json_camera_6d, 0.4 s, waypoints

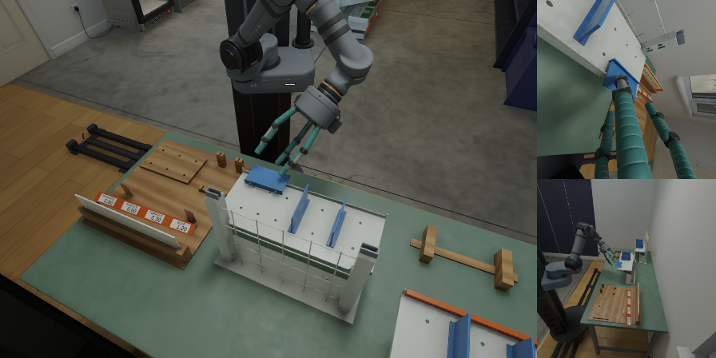R 14 -47 788, -62 75 23, -31 3 -95, 80. Base. Camera 768, -3 -66 -75
{"arm": {"position": [0.014, -0.047, 0.788], "rotation": [0.716, 0.664, -0.217, -0.311, 0.026, -0.950], "gripper": 0.080}, "base": [0.000, 0.000, 0.000]}

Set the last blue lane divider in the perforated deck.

{"arm": {"position": [-0.007, -0.007, 0.767], "rotation": [0.717, 0.663, -0.216, -0.311, 0.027, -0.950], "gripper": 0.080}, "base": [0.000, 0.000, 0.000]}
